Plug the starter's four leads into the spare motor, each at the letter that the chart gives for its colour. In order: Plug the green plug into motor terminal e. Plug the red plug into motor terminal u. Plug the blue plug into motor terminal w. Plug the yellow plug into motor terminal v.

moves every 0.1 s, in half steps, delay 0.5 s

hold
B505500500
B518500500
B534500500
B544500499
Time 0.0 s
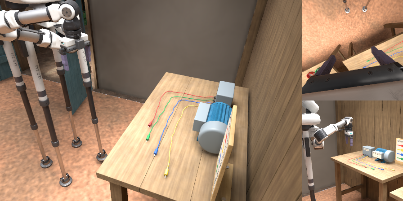C535 R422616478500600500559500580110e334580485

B544500499
B532500500
B515500500
hold
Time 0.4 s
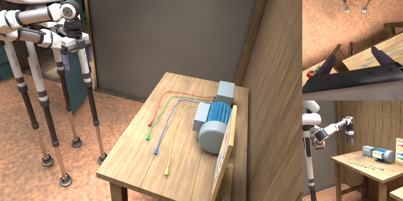C535 R426616474501600500559500580110e339580482

hold
hold
hold
hold
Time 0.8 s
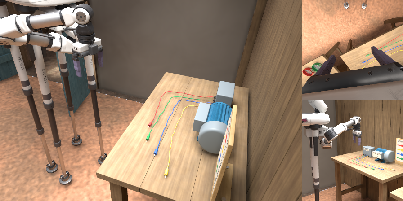C535 R439617465500600500559500580110e350580473

hold
hold
hold
R502498501501502498500
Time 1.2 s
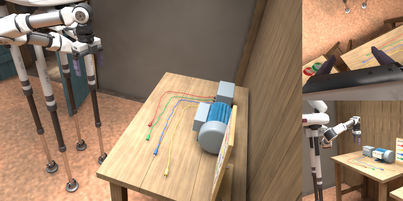C535 R437616466500600500560500580110e350580474

R504496502501504498500
R508494502502508496500e502508492
R510494503503510495500e504514489
R512492502504512493500e502518488
R513490505504514493500e501516489
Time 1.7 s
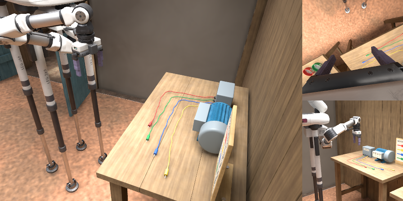C535 R437616466500600500560500580110e350580474

R515488506505516491500e504518489
R517486507506520489500e505520487
R519484506508522489500e508526481
R520482509509524487500e508528481
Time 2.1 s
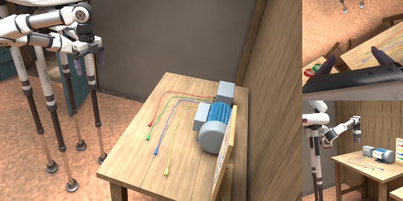C535 R439615466503600502564496577110e350582472

R520480509512526486500e508532481
R522478510514528487500e511532479
R522476510516530488500e515534476
R521474511518532487500e514536478
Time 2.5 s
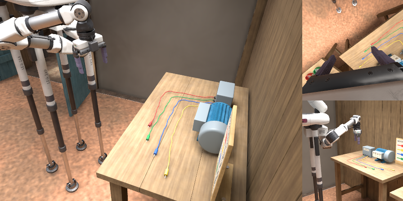C535 R442612468511599505573489568110e352586469

R519472511523534487500e514540478
R518470512527534488500e517544477
R518470512529536488500e520546477
R517468511532536488500e524550477
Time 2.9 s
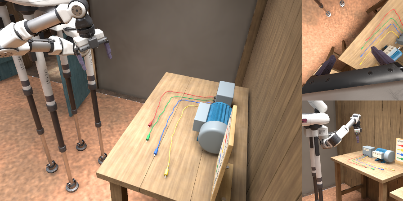C535 R447608469521597511583476551110e354593465

R515466510535538490500e526550478
R511466508541538492500e525554479
R510466507544538494500e532556479
R506466506549536497500e533556481
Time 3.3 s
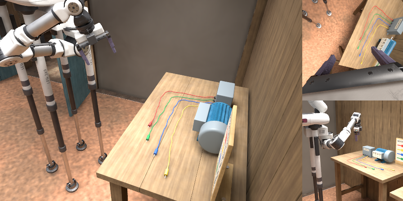C535 R451602472533592520589462524110e358601460

R504466505552536501500e535560482
R502468501555534503500e538562484
R498470499558534506500e542566486
R496470495563532509500e544564490
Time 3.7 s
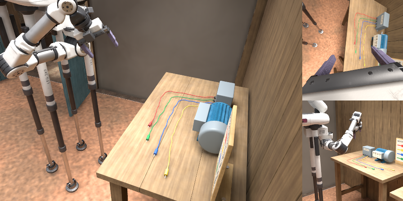C535 R453595474546582533589455488110e363612456

R492472493566528513500e544566494
R489474492567524516500e548566496
R485472494570518518500e556568498
R478464506571506516500e569566499
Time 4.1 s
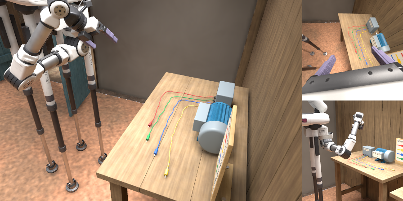C535 R454588474556567548581467451110e371625452

R463446530561488506500e587560499
R445436554544472490500e603548499
R428438566529460477500e613538502
R414452562522456473500e612532508
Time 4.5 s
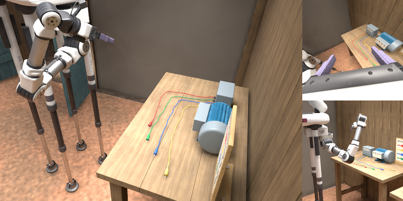C535 R452582473561546564571504429110e381638451

R404468550520454472500e610532516
R399488536519454474500e606530523
R397506522518454476500e608530531
R398522511517456477500e604530539
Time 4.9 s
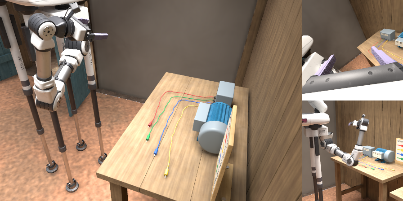C535 R443571480552518583578530445110e401649451

R402540499516456479500e598532546
R409554491513456480500e591532554
R414566490510454478500e588528559
R418574487503450470500e588518559
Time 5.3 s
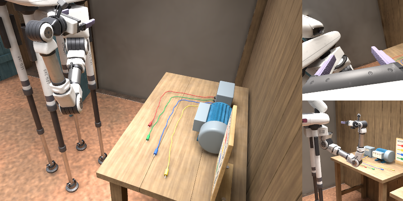C535 R423566489525498597595519476110e422655456

R422580485495444454500e592500557
R426584473491434438500e595482556
R436590458491426429500e595472561
R454596438494422428500e592466566
